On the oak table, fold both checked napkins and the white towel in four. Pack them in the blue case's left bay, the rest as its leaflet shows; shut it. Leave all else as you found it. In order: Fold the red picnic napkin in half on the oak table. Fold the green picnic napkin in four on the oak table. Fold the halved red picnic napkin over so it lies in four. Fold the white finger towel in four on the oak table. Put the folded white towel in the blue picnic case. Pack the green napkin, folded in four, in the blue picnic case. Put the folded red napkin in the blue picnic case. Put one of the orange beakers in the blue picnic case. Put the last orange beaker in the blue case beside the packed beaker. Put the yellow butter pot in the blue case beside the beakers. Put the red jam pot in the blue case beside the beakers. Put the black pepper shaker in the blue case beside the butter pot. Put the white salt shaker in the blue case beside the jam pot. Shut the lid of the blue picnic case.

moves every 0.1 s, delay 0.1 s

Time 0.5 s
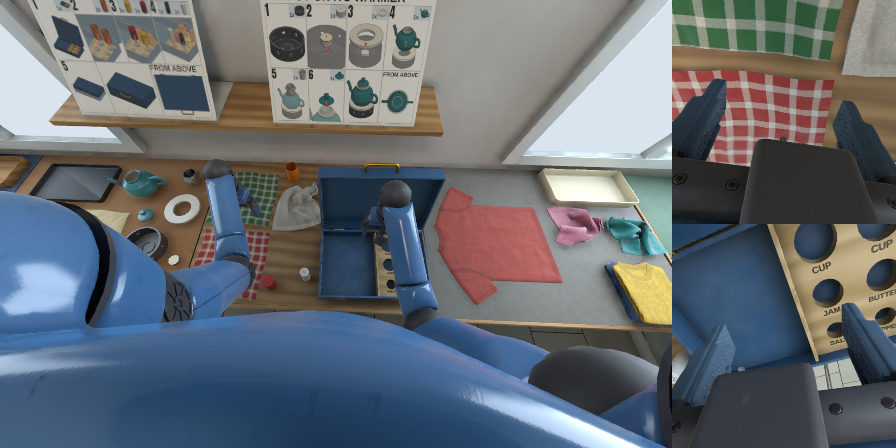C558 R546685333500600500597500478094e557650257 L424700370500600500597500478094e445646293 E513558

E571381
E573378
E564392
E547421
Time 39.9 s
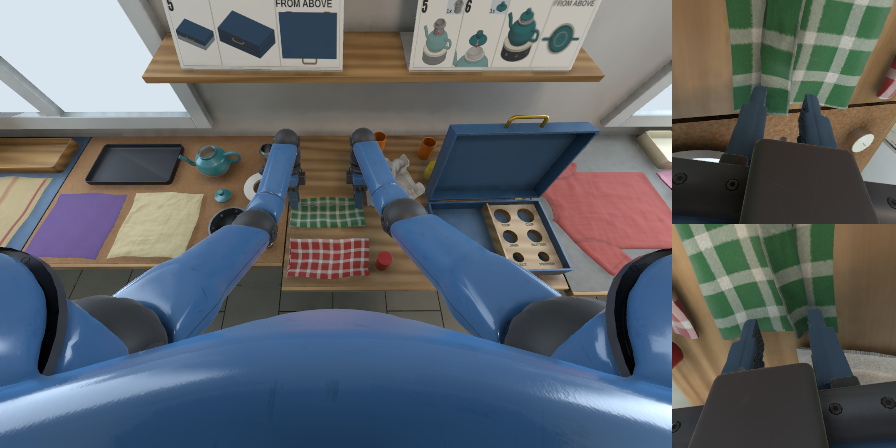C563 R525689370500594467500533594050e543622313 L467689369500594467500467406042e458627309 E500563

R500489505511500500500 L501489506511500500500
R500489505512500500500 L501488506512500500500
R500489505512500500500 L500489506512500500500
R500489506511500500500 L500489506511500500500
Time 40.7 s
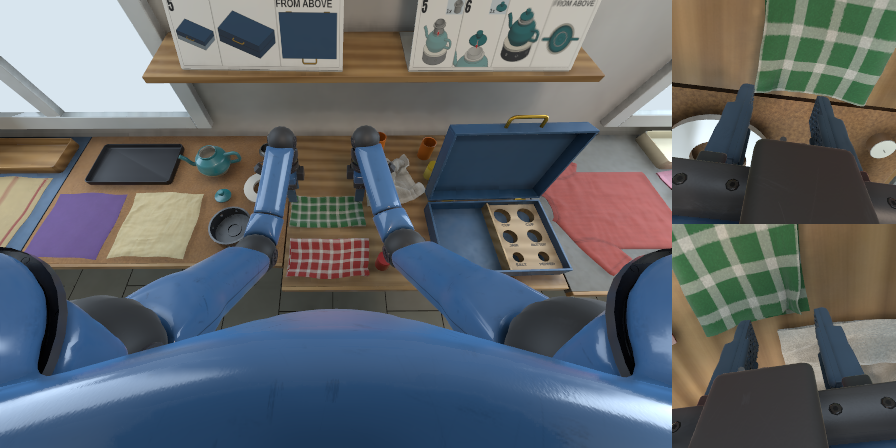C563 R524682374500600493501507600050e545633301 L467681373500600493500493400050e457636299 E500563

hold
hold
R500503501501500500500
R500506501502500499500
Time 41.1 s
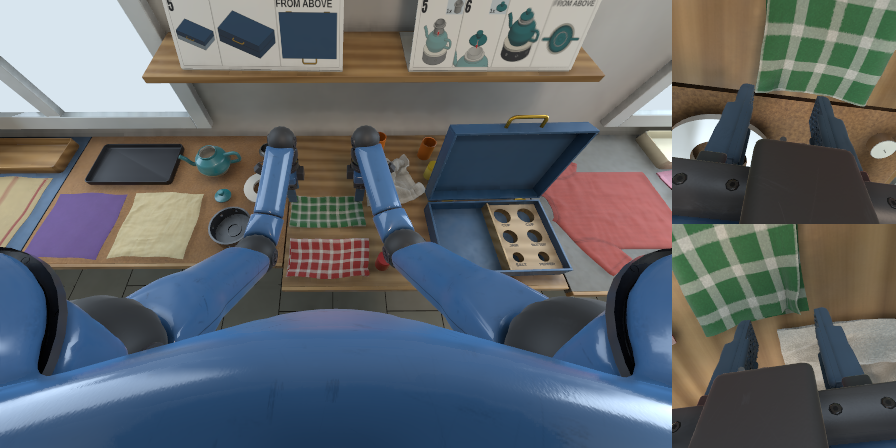C563 R525682374500600494501506600050e545633301 L467682373500600492500492400050e457636299 E500563

R500509501502499499500
R500511502503499500500
R501512503504500500500
R501512503504500500500
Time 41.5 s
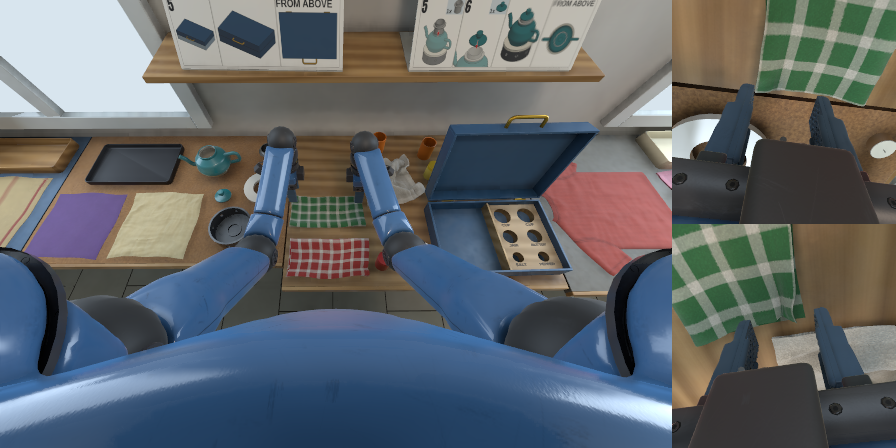C563 R525687375501600497500503600050e545635299 L467682373500600492500492400050e458636299 E500563

R500512503
R500511504501500500500
R501510506501500500500
R502510507
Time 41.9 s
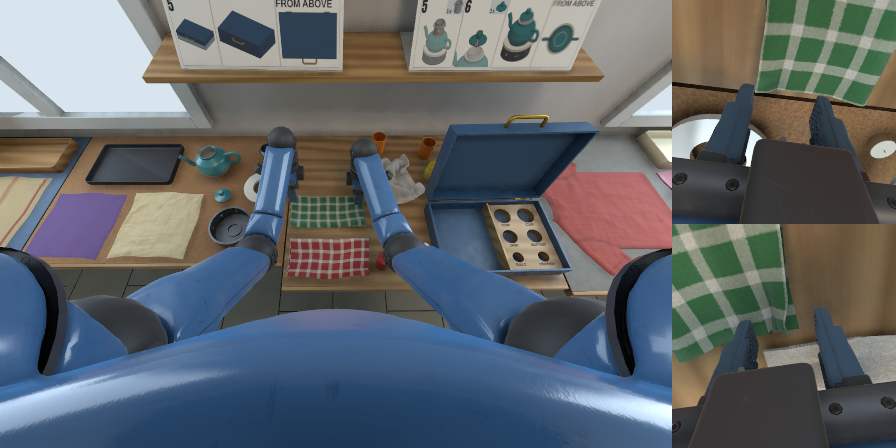C563 R525692377501600500500500600050e545634300 L467682373500600492500492400050e457636299 E500563

R502507509
R502504511
R502503512
R501504511
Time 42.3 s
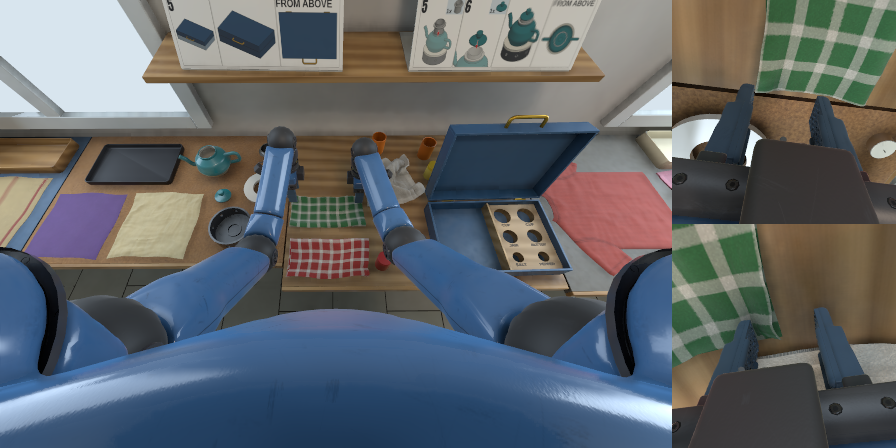C563 R526695382501600500500500600050e545631304 L467682373500600492500492400050e457636299 E500563

R501504508
R500504503
R500503500
L500499500
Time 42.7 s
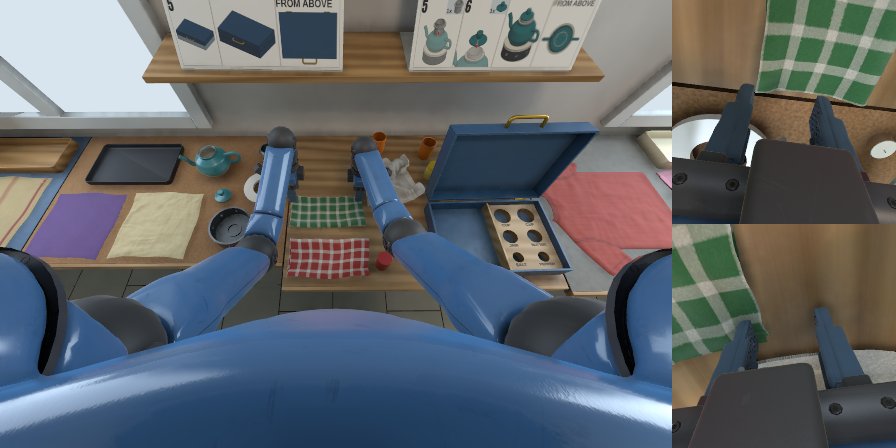C563 R526696384501600500500500600050e544629307 L467682373500600492500492400050e457636299 E500563

hold
hold
hold
R501493500 L500500499502499500500
R502484500500501500500 L501499499503497500500
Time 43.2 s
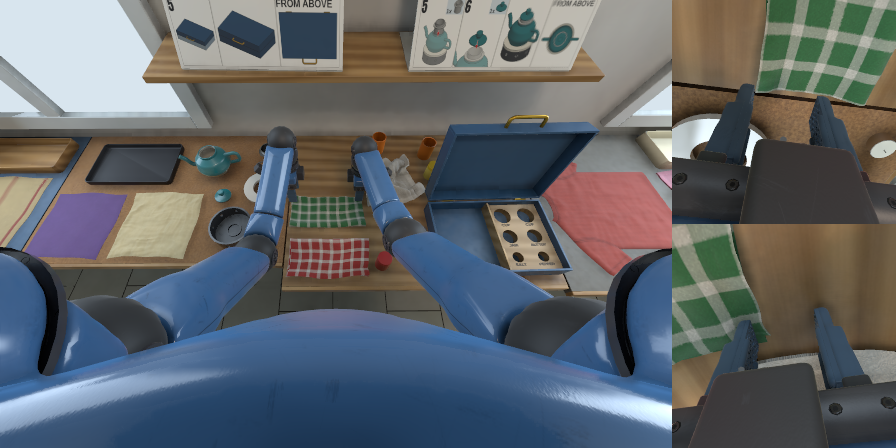C563 R526696384501600500500500600050e544629306 L467681373500600493500493400050e457636298 E500563

R504475500500503500500 L502498498504495500500
R505471499501504501504 L503498497505493500497
R507475499502507501500 L505499495505491500500
R508481499503512501509 L507498495503489500500
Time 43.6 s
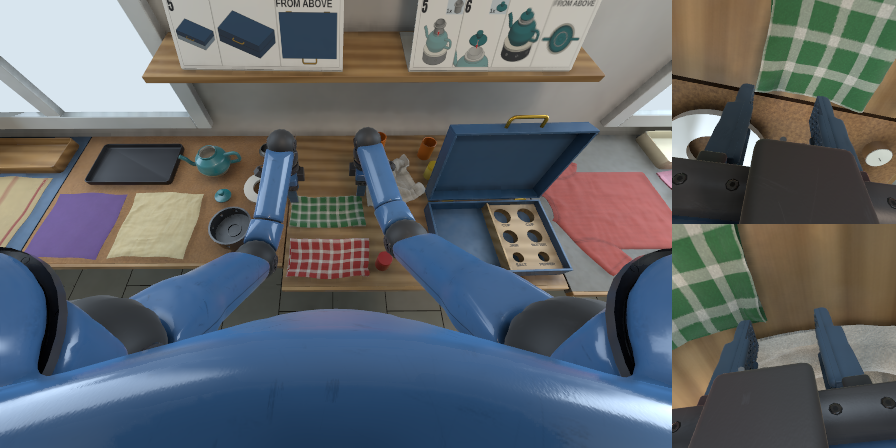C563 R528684384500600501507499600050e546631305 L469681371500600500511500401049e458639294 E500563

R510485499504515501500 L510499496502487500496
R511488499504515501505 L513499496502486499496
R512490499504515501500 L515499495502486499500
R513491498504516501505 L516499495501486500500
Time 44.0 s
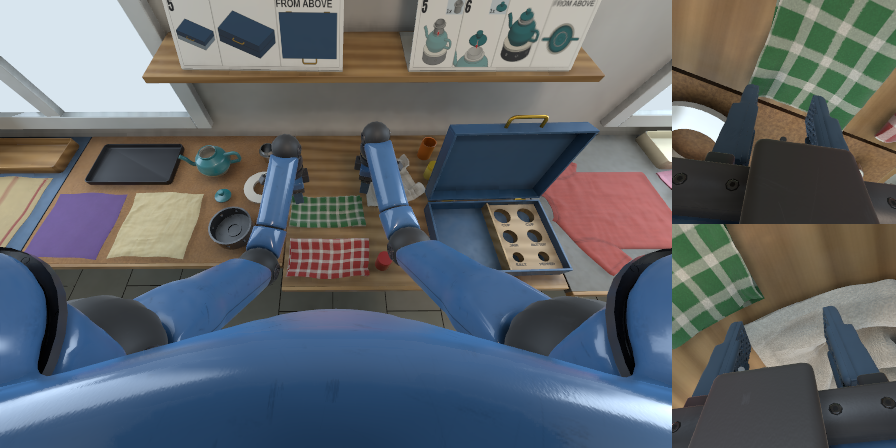C563 R532679383499600507526493596065e548634301 L473681370501600503529503404043e459641291 E500563

R513492498504516501500 L517499495501486500500
R513494498504516501500 L517499496502486499496
R514495498503516502500 L516500496501485499500
R514496498502516502505 L515500496500484500500
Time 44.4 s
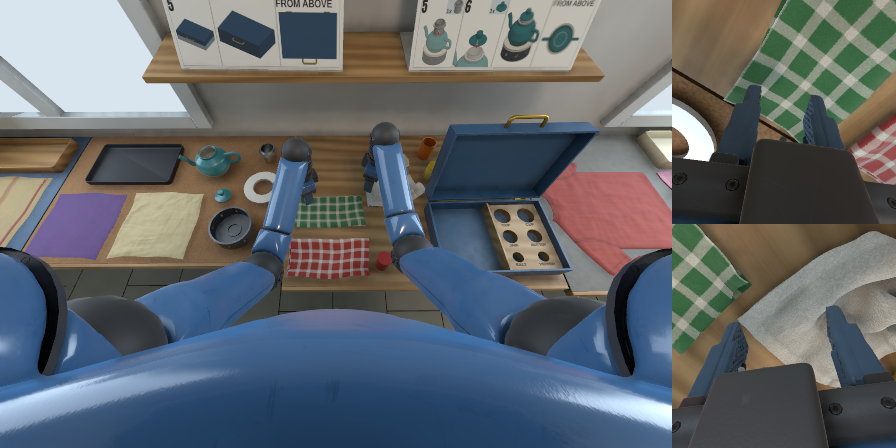C563 R538676383500599513549489586070e551637298 L480680368500600505549505413039e462641290 E500563

R513497499501516502500 L515500497499484500500
R513497499501516503500 L515501497499484499500
R513497498501516503500 L515501497500484499500
R513497498501516503505 L515501496500484499497
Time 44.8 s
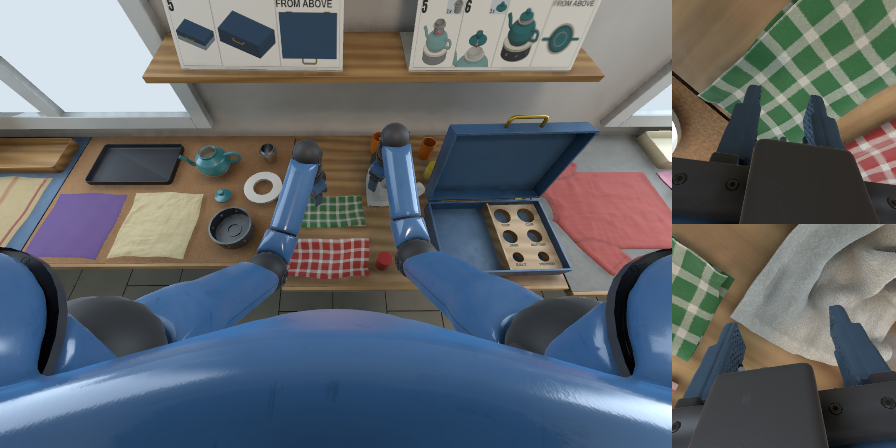C563 R544674382499599516569490571075e553638296 L487681366500600504569503428039e464641290 E500563

R514497498501516503500 L516500496499483499500
R514497498501516502500 L515501497499483500500
R514497499501516502500 L515502497499484500500
R514498499501516503504 L516502497499484499500
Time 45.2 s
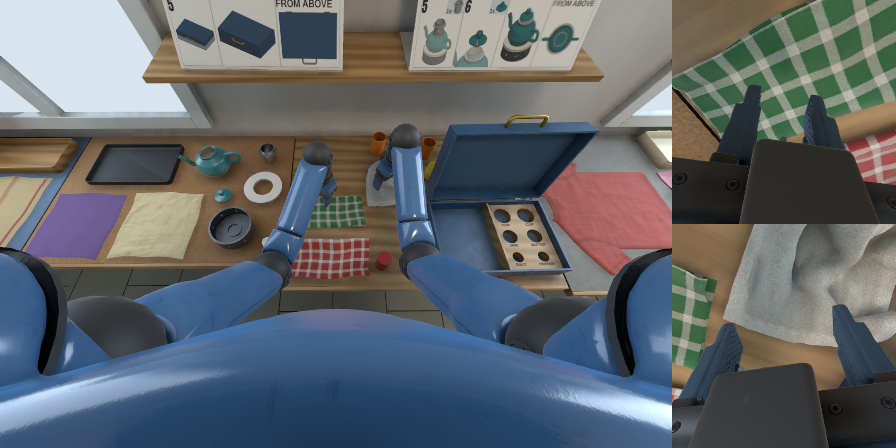C563 R551673381499598518587492549080e556639295 L495682365499600503586502450036e467640290 E500563

R514498498501516503500 L516502497499484499500
R515498498501516503503 L516502497499484499500
R515498498501516503500 L516502497500484499500
R515498498501516503500 L516503497500484500497
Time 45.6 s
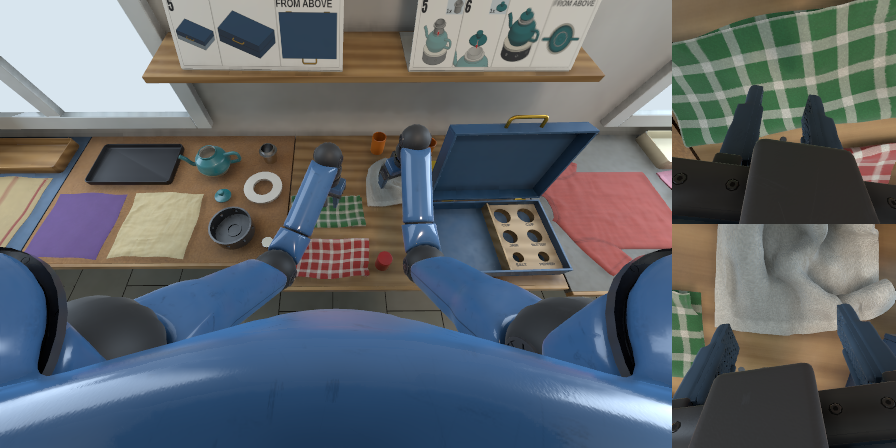C563 R557672381499598519596496526087e558640293 L502683364500600502596501473036e470639291 E500563

R515499498501516503500 L516503498499483500500
R515499499501515502503 L516502498499484499500
R512499499501513502500 L513502498499487499500
R509500499500509502500 L509502499500491499500
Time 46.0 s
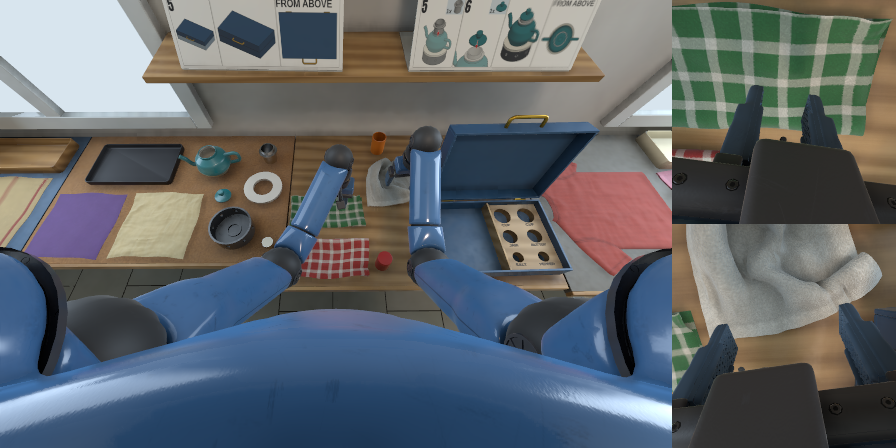C563 R563672380500598521600499506090e560640292 L508684363500600501600500494033e473637292 E500563

R504500499500504501500 L505501499500495500500
L501500499500499500500
hold
hold
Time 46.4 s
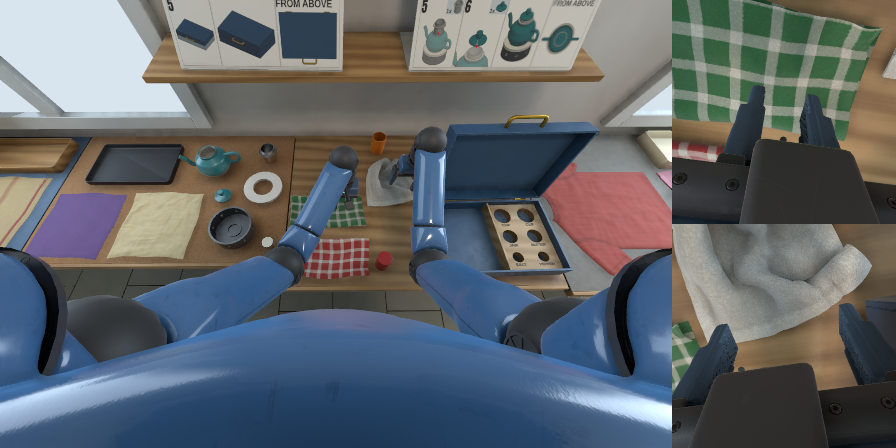C563 R565672380500598521600500500090e561640292 L510684363500600500600500500033e474637292 E500563

L505501500
L510503500
L514505501
L517507501
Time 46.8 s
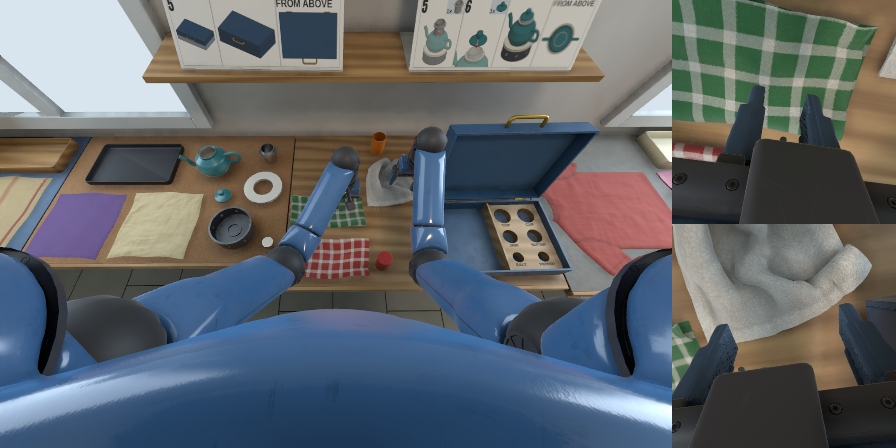C563 R565672380500598521600500500090e561640292 L512685363500600500600500500033e476636293 E500563

L517510500
L514512500
L512513501
L510514501
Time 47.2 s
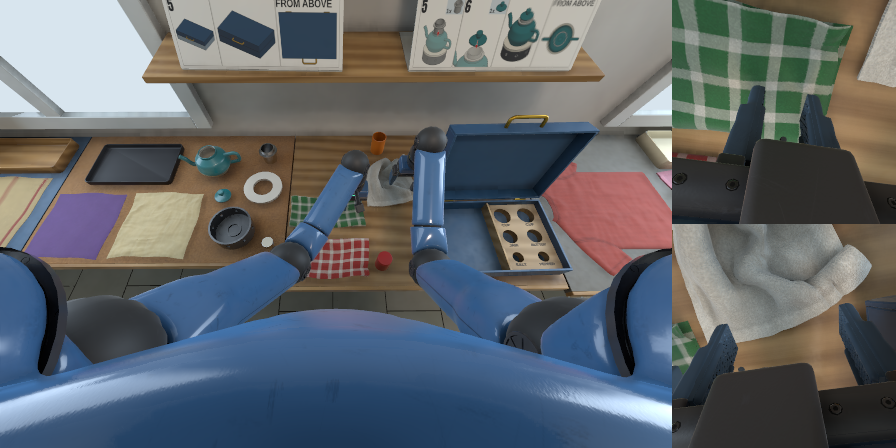C563 R565672380500598521600500500090e561640292 L519690363500600500600500500033e479634294 E500563

L506512500
L504509500
L502505500
hold
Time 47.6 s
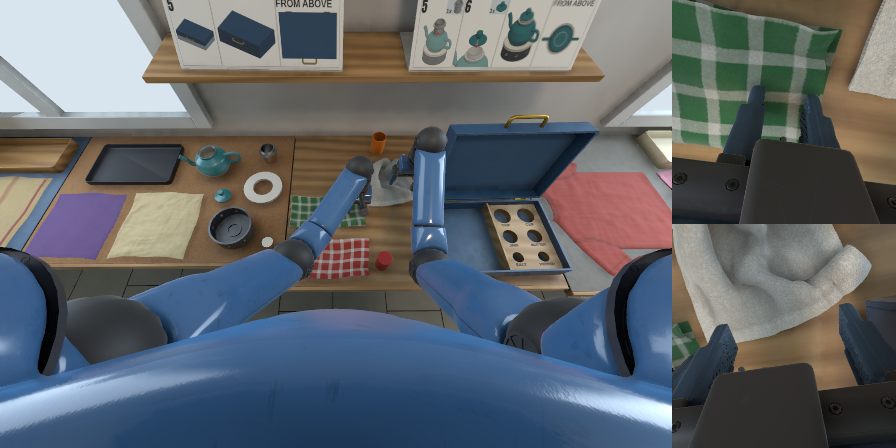C563 R565672380500598521600500500090e561640292 L522695363500600500600500500033e480633295 E500563

hold
L500500500
L500501500
L500501500
L500501500
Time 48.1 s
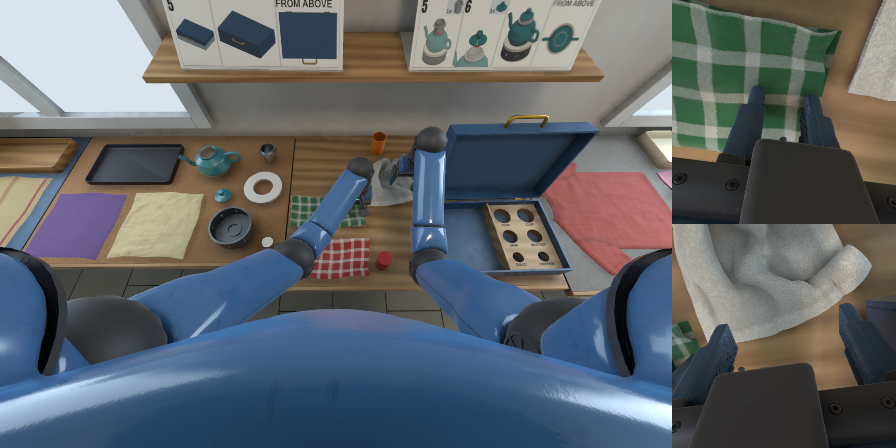C563 R565672380500598521600500500090e561640292 L522696363500600500600500500033e480633295 E500563

hold
L500501500500500500497
L500501500500500500496
L500501500500500500509
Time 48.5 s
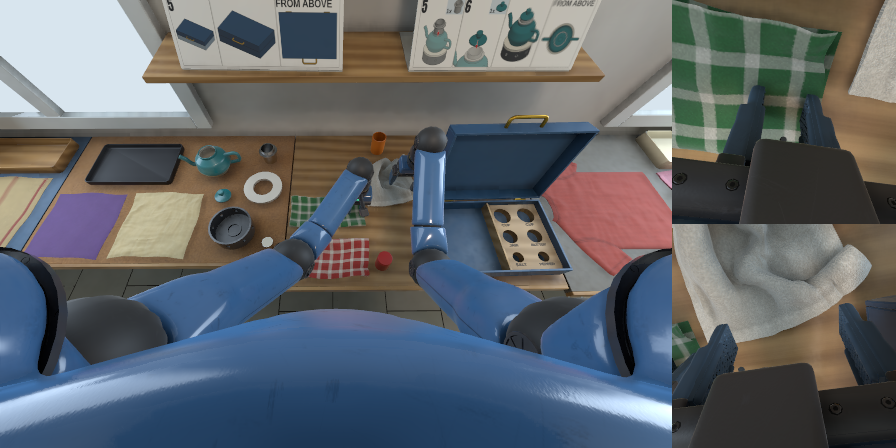C563 R565672380500598521600500500090e561640292 L522696364500600500600500500033e480633295 E500563

hold
hold
L499502499500500500497
hold
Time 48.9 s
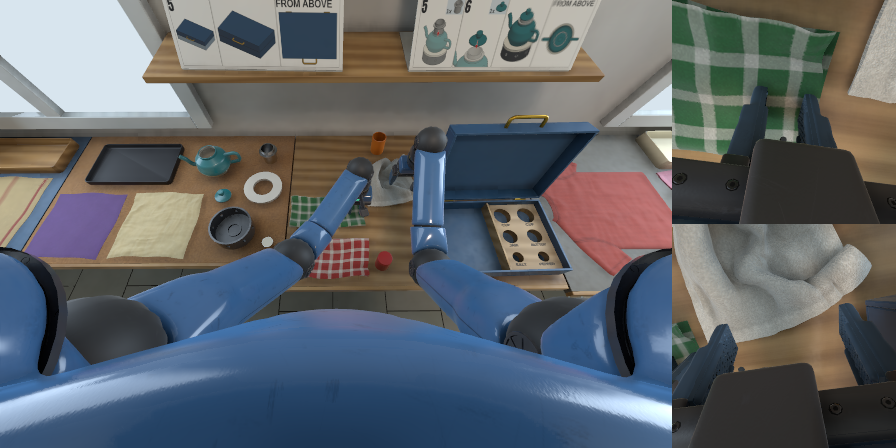C563 R565672380500598521600500500090e561640292 L522696364500600501600500500032e480633295 E500563

hold
hold
L500503500
hold
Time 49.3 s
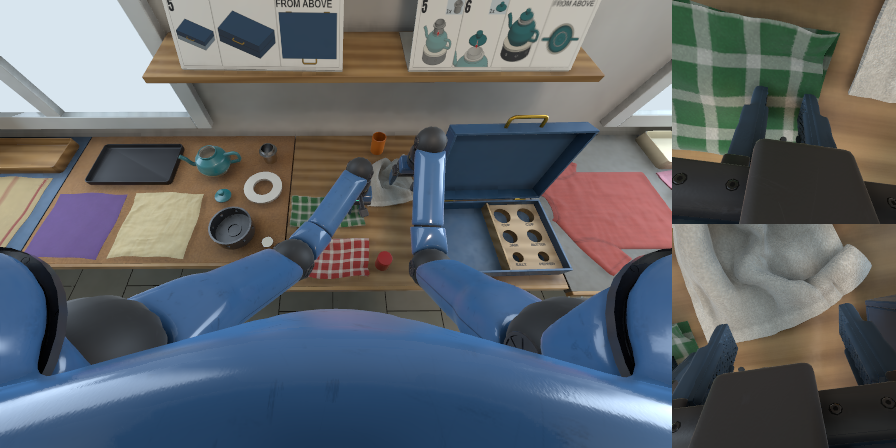C563 R565672380500598521600500500090e561640292 L522696364501600501600499500026e480633295 E500563

L499502499499500500497
hold
L499502500500500501496
hold
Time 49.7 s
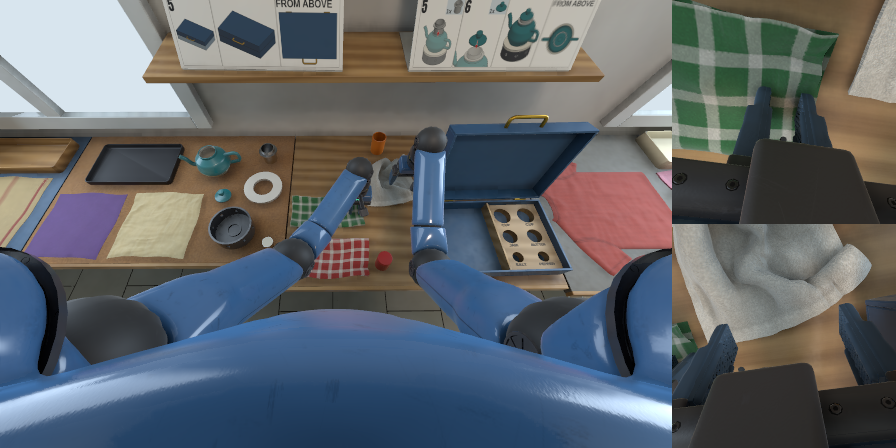C563 R565672380500598521600500500090e561640292 L522696364500600500600500499020e480633295 E500563

L499503499500500500495
hold
L499503499500500500495
hold
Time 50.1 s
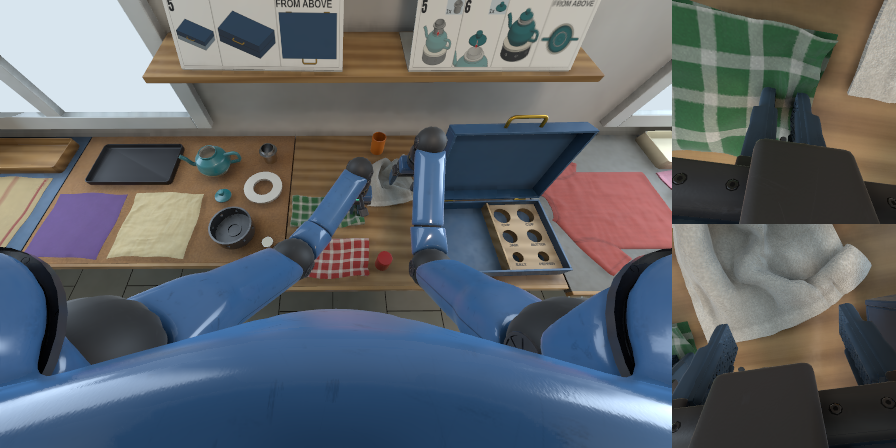C563 R565672380500598521600500500090e561640292 L522696364501600500600499499012e480633296 E500563

L500503499499500501496
hold
L500502499500500500500
hold
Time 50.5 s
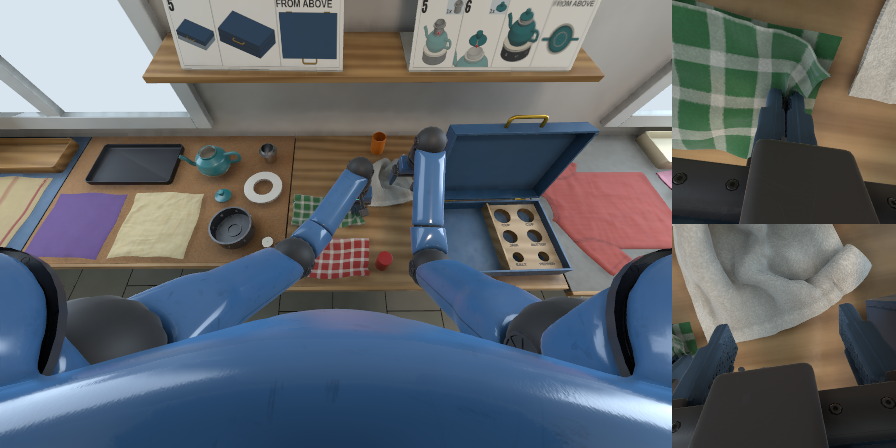C563 R565672380500598521600500500090e561640292 L522696364500600500600500500006e480633296 E500563

L500503499500500500495
hold
L499503499
hold
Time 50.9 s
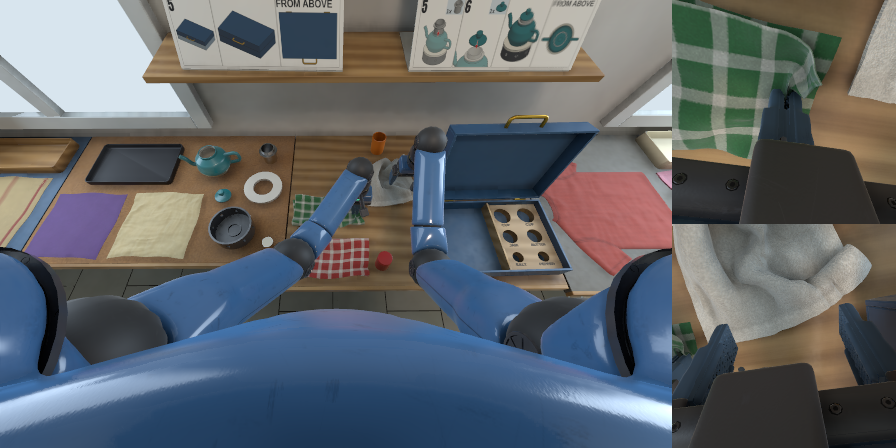C563 R565672380500598521600500500090e561640292 L522696364500600500600500500002e480633296 E500563

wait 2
L499501499
L499498499
L498494499
L498490500
L498489500
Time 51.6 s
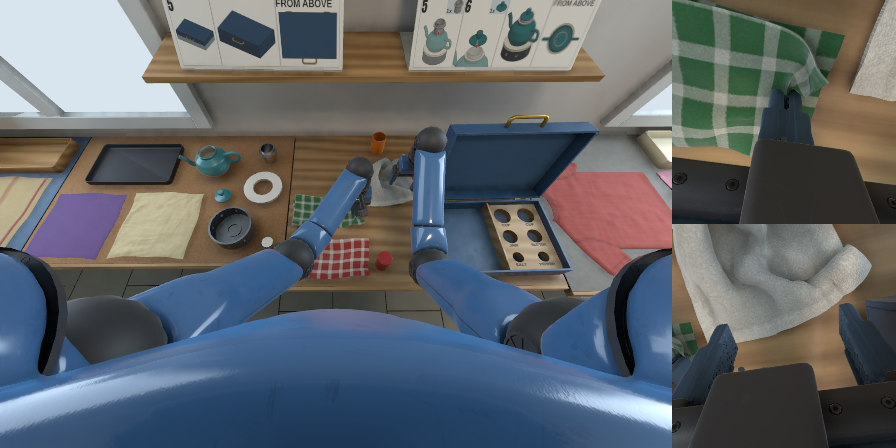C563 R565672380500598521600500500090e561640292 L521694363500600500600500500002e480633295 E500563

L498489500
L499491499
L499493500
L500497500499499501500
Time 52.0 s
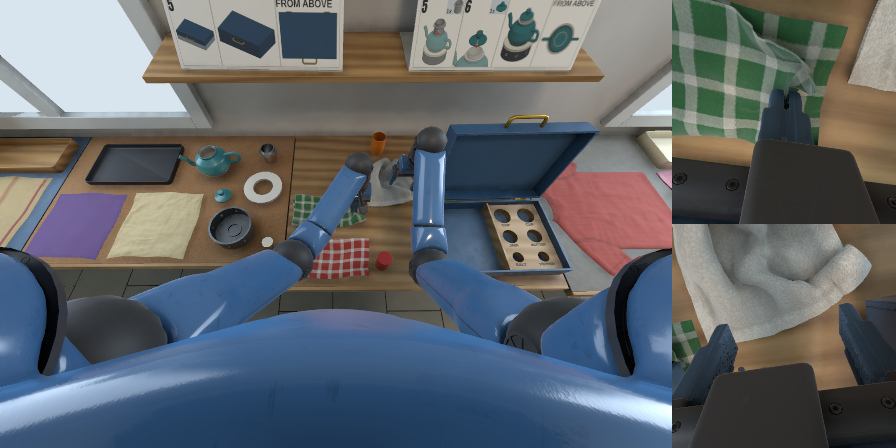C563 R565672380500598521600500500090e561640292 L521690363500600500600500500002e479634295 E500563

L500499500
L500499500500500500500
hold
hold
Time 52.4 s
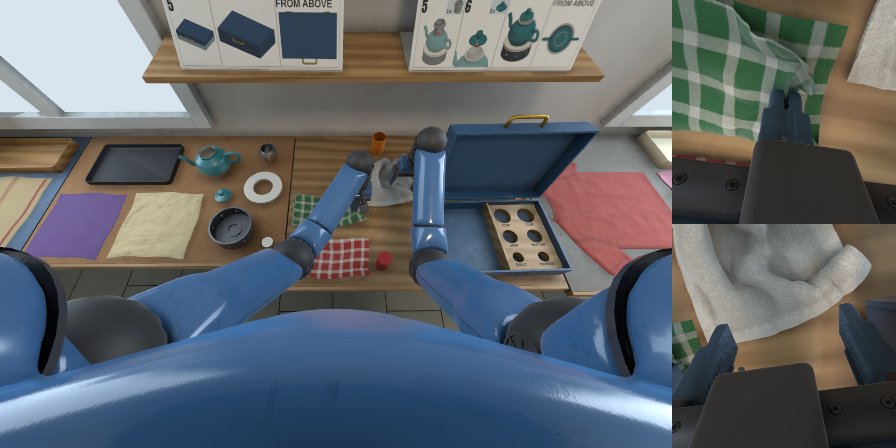C563 R565672380500598521600500500090e561640292 L521690363500600499600500500002e480633295 E500563

L500503499
L500506499
L499507500
L499507500501500500510
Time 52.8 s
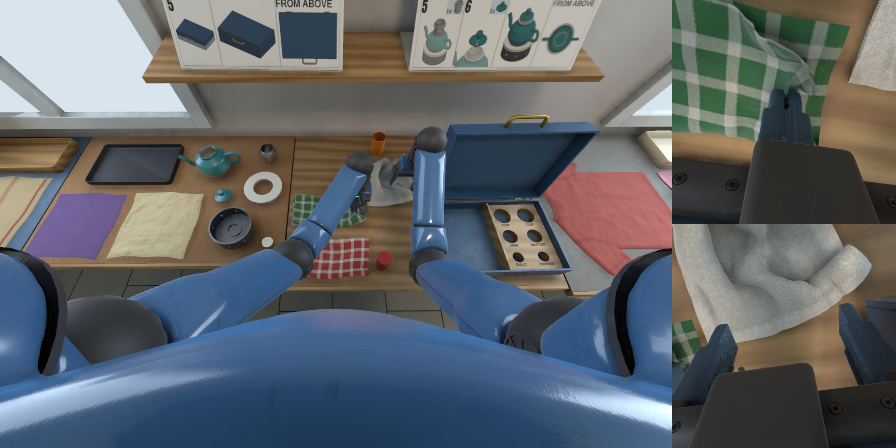C563 R565672380500598521600500500090e561640292 L521691363500600499600500500002e480633295 E500563

L499505500
L499503500500500499537
L498500500
L498500500500500500530
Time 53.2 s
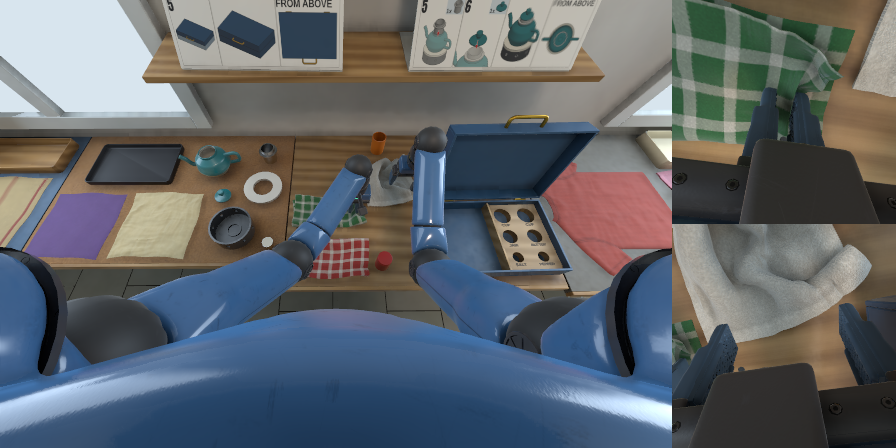C563 R565672380500598521600500500090e561640292 L520693363500600500600500500036e479634295 E500563

L499499500
hold
hold
hold
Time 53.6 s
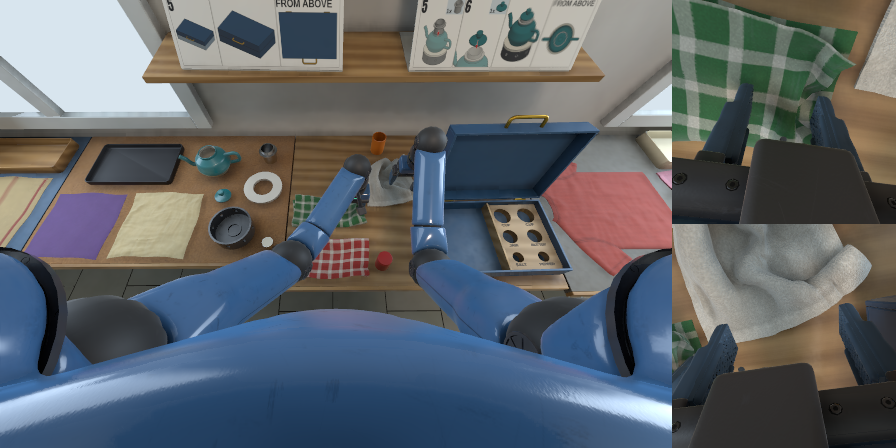C563 R565672380500598521600500500090e561640292 L520693363500600500600500500051e479634295 E500563

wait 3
L501500499
L504500499500501501495
L505500500
L505500500500500501500
L503502500
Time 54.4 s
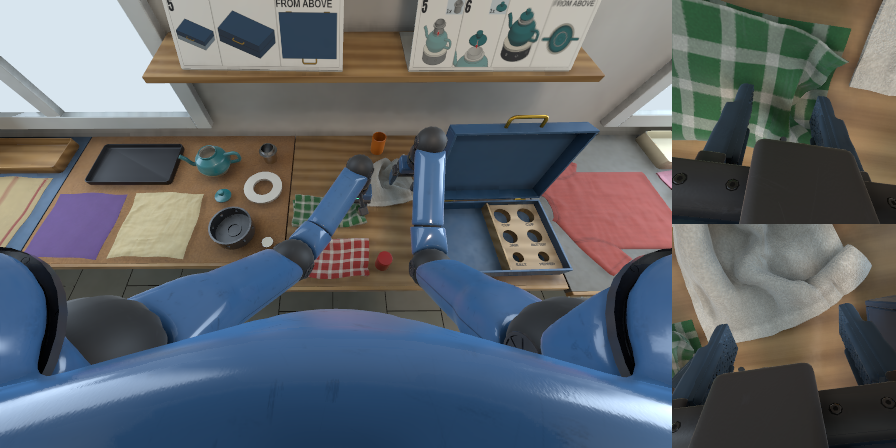C563 R565672380500598521600500500090e561640292 L522694363499600500600501500046e480633295 E500563

L502504500
L500505500
L500504500
hold
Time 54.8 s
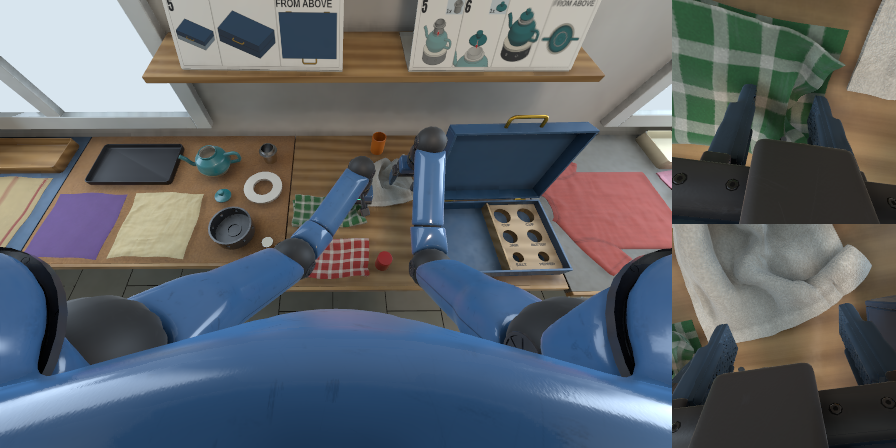C563 R565672380500598521600500500090e561640292 L522695363499600500600501500046e481633295 E500563

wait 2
L500501499
L500502499
L500502500
L500501500500500500497
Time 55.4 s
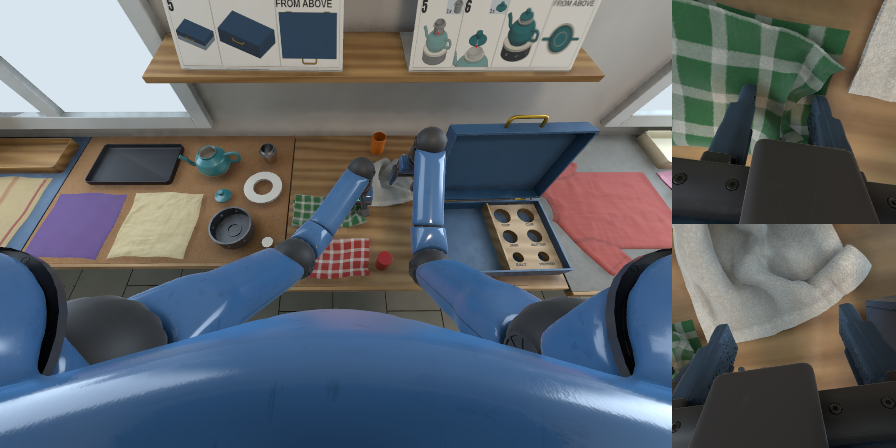C563 R565672380500598521600500500090e561640292 L522696363499600500600501500046e481633295 E500563

L499501500
L499502500
L500503500500500500509
hold
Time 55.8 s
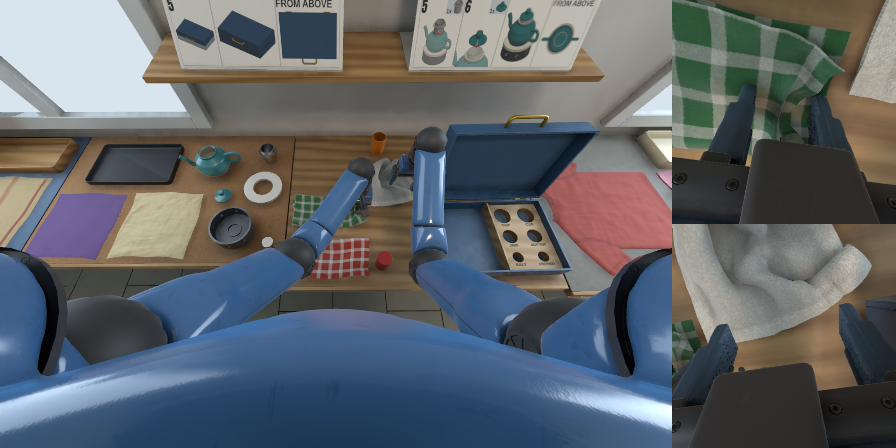C563 R565672380500598521600500500090e561640292 L522696364499600500600501499044e481632296 E500563

hold
hold
L499504499500500501496
L498504499
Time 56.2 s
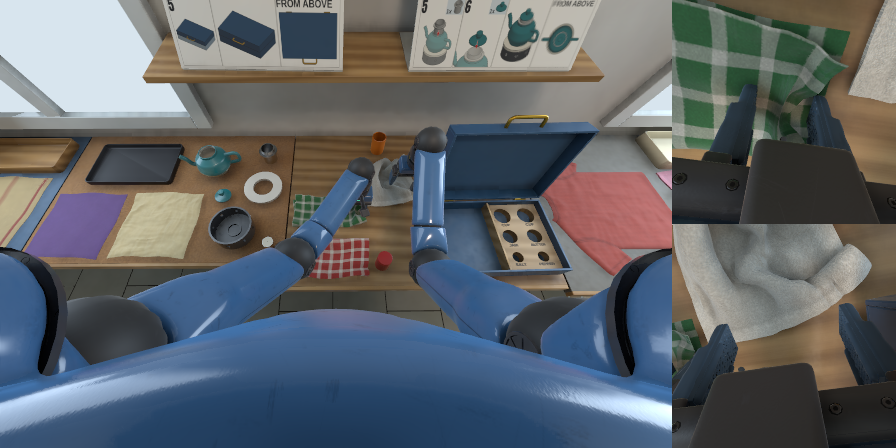C563 R565672380500598521600500500090e561640292 L522696364499600500600501499045e481633296 E500563

L497504499500500501490
L496504499500500501490
L495504499500500501490
L495504499499500501497
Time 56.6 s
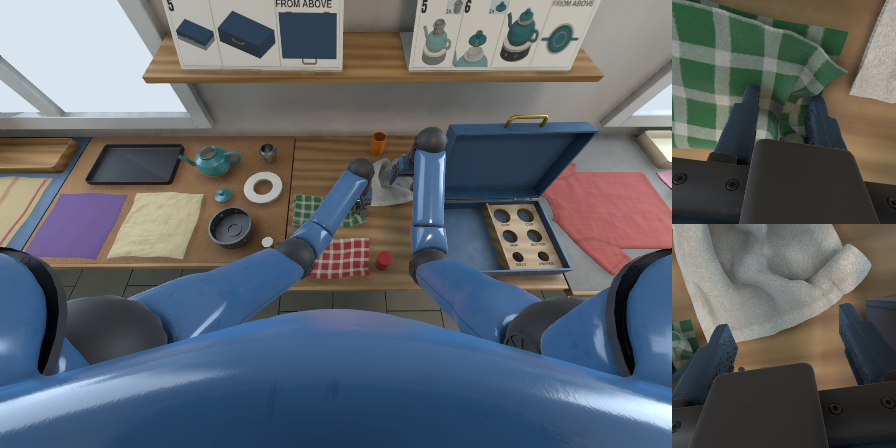C563 R564672380500598521600500500090e561640292 L521696364499600501600501499036e480633295 E500563

L496504500499500501493
L496504500
L496504500500500501490
L496504499
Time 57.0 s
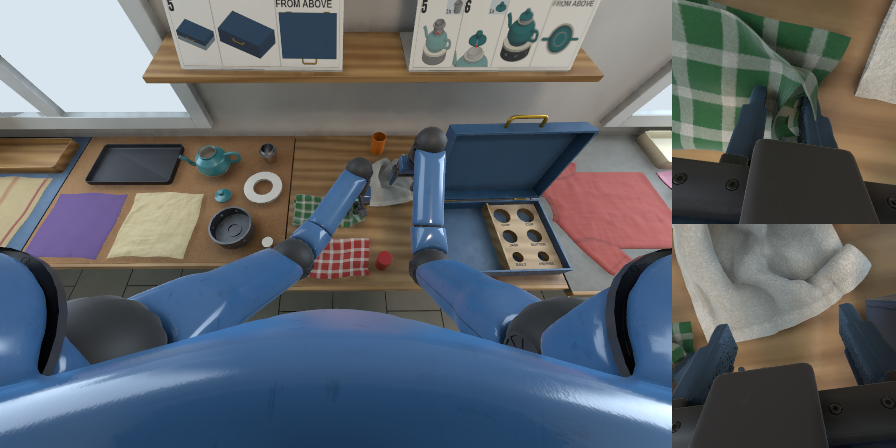C563 R565672380500598521600500500090e561640292 L520696364499600500600501499026e480633295 E500563

L495504499500500501495
L495503499
L496503500500500500496
L496504500
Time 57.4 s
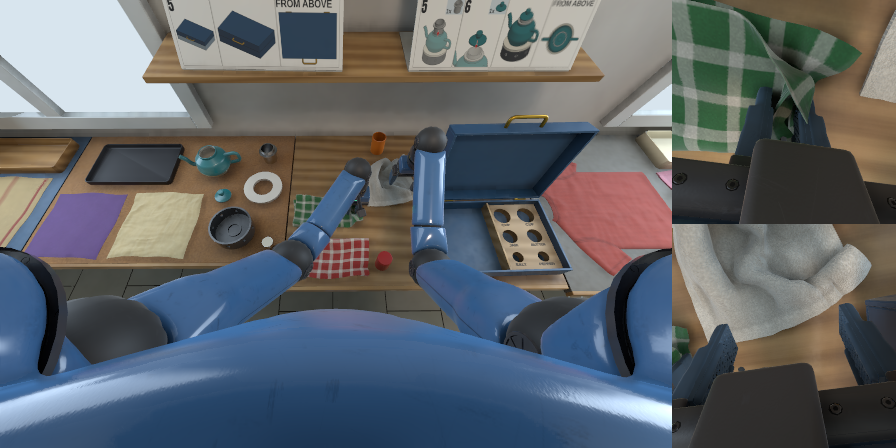C563 R565672380500598521600500500090e561640292 L519696364499600501600501499018e479634295 E500563

L496504499500500501496
L496503499
L496503499499500501493
L494504500
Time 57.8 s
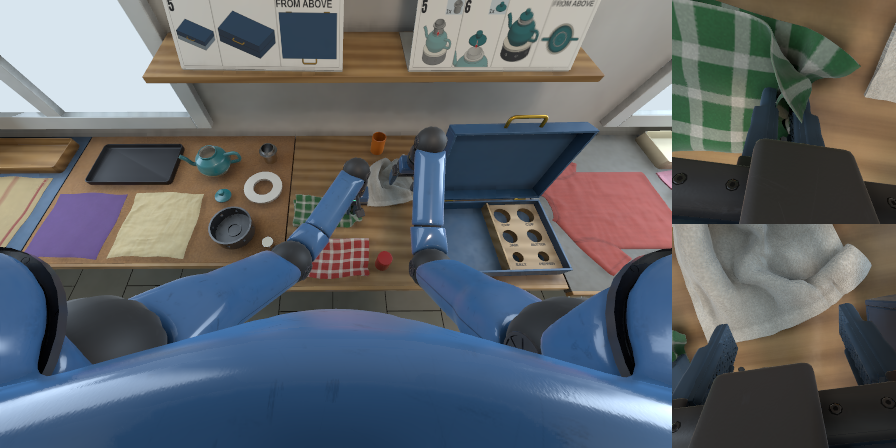C563 R565672380500598521600500500090e561640292 L518696364499600501600501499008e478634295 E500563

L494504500
L495503499
R500500501
L498504499
